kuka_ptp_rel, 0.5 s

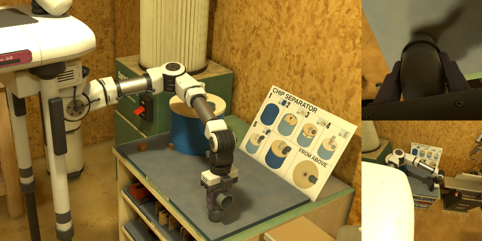R joints 10 98 101 100 84 77 -13, 506 -445 80, 0 -1 -100, 99 -10 0, 49. Torso joints 632. Base. Camera -351 -1278 963, 57 69 -45, 78 -62 4

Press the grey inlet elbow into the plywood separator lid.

PTP_REL {A1 -2.37, A2 5.26, A3 -6.09, A4 0.54, A5 -6.10, A6 5.01, A7 1.77}
GRIP(39.2)
